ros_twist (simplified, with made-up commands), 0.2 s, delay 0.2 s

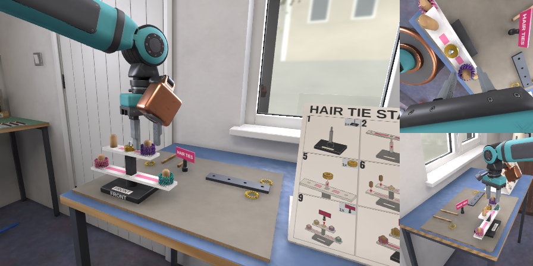R 541 -233 913, 0 0 -100, 92 -40 0, 46. Camera 124 -531 1059, 91 35 -23, 36 -93 3

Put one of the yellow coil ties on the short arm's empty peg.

twist: {linear: {x: 0.018, y: 0.012, z: 0.072}, angular: {x: 0.00, y: 0.00, z: 0.00}}
gripper: {position: 0.045}
